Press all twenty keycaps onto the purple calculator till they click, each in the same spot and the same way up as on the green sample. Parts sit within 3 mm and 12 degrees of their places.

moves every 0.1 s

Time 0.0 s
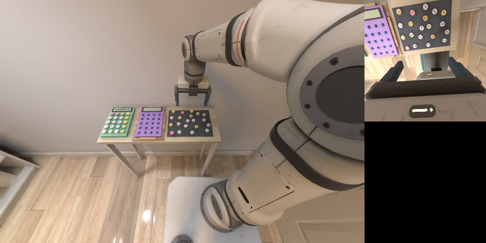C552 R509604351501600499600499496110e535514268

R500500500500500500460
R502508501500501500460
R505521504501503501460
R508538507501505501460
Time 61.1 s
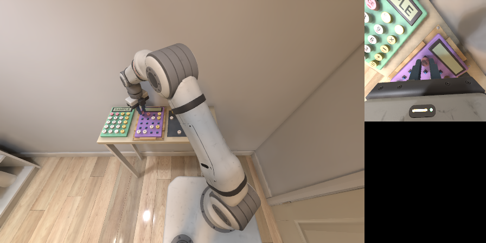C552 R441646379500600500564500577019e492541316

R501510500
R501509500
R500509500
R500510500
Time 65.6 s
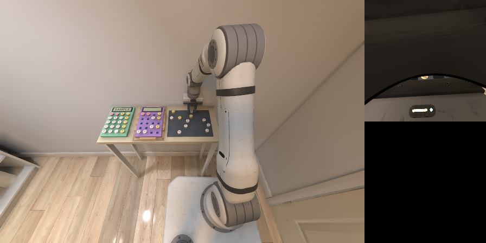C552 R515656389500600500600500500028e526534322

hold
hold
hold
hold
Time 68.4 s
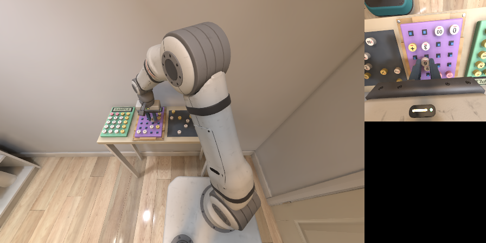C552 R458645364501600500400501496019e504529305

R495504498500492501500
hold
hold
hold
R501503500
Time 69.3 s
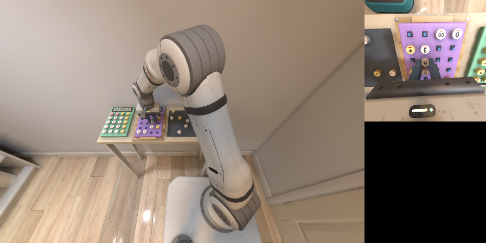C552 R457649363500600500400500492019e502531307

R501509500
R501508500
hold
hold
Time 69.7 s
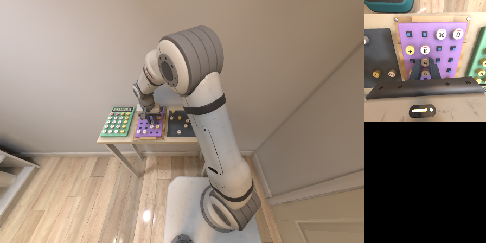C552 R457650363500600501400500492019e501531308

R501505500499500499510
R501502500
R501501500500500500500
hold
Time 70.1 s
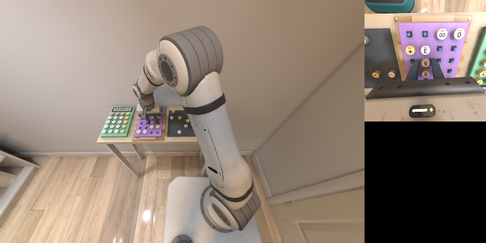C552 R458650363500600500400500492029e502531307

hold
hold
hold
hold
R500491500
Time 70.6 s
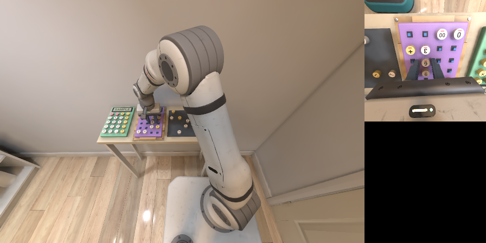C552 R458650363500600500400500492029e502531307

R502484500500502500500
R513484501500509500500
R527491503500518500500
R544496506500530500500
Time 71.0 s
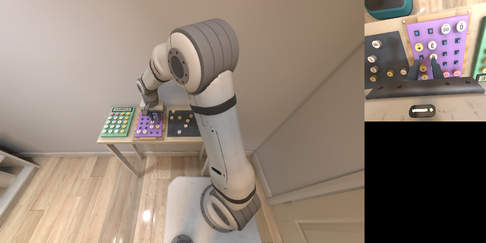C552 R465644364500600500401500510029e506528304

R557498507500539500500
R564499507500544500500
R566500507500546500500
R567500508500546500500
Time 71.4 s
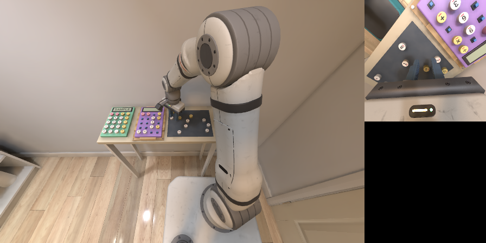C552 R492644367499600500427499568029e518524303

R568500508499546499500
R568501508499546499500
R566504508500545499500
R559510507500540499500
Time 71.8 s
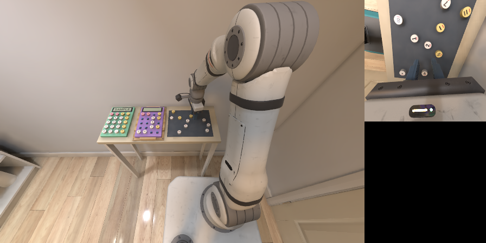C552 R519645369500600500483500599029e529522303

R549515506500534499500
R534517504500524499500
R521514502500514499500
R510507501500507500500
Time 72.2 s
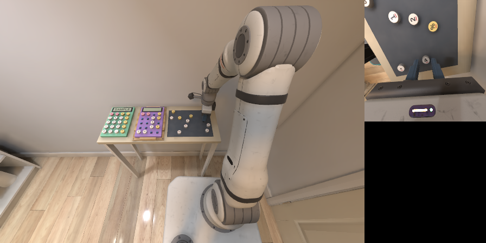C552 R532651371500600500514500599029e534524307

hold
hold
hold
R500506501
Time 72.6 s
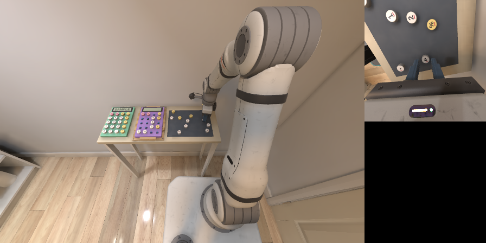C552 R532651371500600500515500599029e535524308

R500512501
R500512501
R500507500
hold
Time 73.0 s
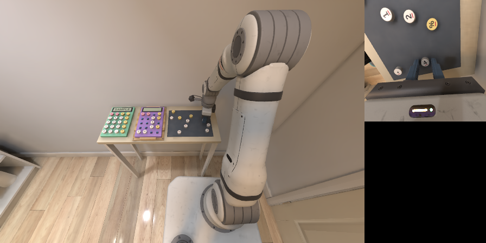C552 R532656371500600500515500599029e535526311

hold
R500500500501500499480
hold
R500499500500500500500
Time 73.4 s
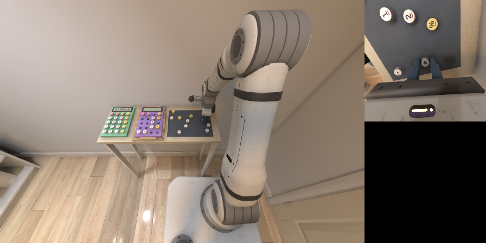C552 R532656371501600501515499599020e534526311

hold
R500500500
hold
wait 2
R500492500
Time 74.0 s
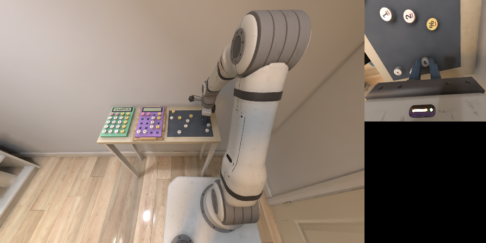C552 R532656371500600500515500599019e534526311

R498483500500501500500
R486476498500507500500
R472475497500516500500
R454479495500526500500
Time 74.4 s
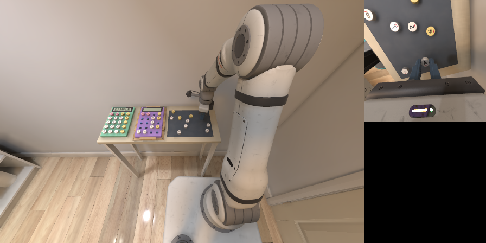C552 R527647371501600500526499597019e532523305

R441485494500534501500
R433492493499538501500
R431497493499539501500
R431500493500540501500
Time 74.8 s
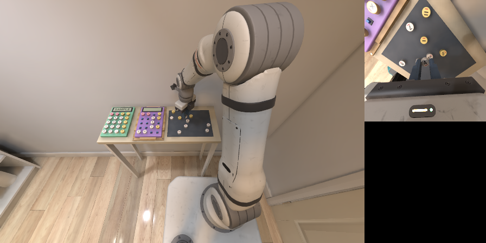C552 R504643369501600500566499575019e523523302

R431501493500540502500
R431501493500540502500
R431501493500540501500
R430500493500540501500
